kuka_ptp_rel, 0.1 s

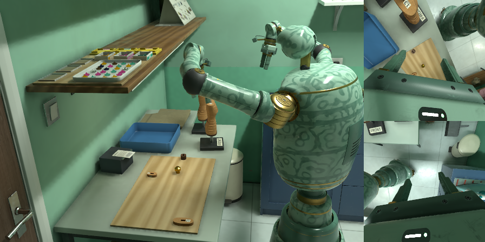R joints 118 70 -86 84 -121 130 -72, 481 -434 322, 11 23 -97, 70 -71 -9, 70. L joints 127 39 -100 96 -97 110 -84, 474 165 313, -3 -14 -99, -97 25 0, 90. Torso joints 317. Base. Camera -478 1397 843, 61 -70 -38, -77 -64 -5

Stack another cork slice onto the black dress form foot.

L: PTP_REL {A1 0.04, A2 4.31, A3 -0.93, A4 3.42, A5 -1.61, A6 0.11, A7 5.15}
L: GRIP(84.6)
